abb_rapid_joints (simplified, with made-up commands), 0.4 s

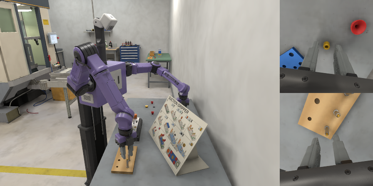R joints 143 17 -4 113 -14 -35 41, 451 -326 103, 0 0 -100, 44 90 0, 29. L joints 85 68 73 90 -69 -81 -20, 500 416 28, -1 0 -100, 91 41 -1, 34. Torso joints 819. Base. Camera 887 -926 689, -48 81 -34, 86 50 -2
T_ROB_R: MoveAbsJ [143.1,17.1,-4.2,113.0,-13.5,-34.7,41.1], v10, fine, tool0;
T_ROB_R: g_MoveTo 29.5;
T_ROB_L: MoveAbsJ [84.6,68.1,72.9,89.5,-68.9,-80.9,-20.5], v10, fine, tool0;
T_ROB_L: g_MoveTo 34.2;
Set_torso [818.8];
Set_base [0.0,0.0,0.0];

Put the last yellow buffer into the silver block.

T_ROB_L: MoveAbsJ [83.9,67.7,72.5,88.8,-69.4,-79.2,-21.3], v30, fine, tool0;
Set_base [0.1,0.0,0.0];
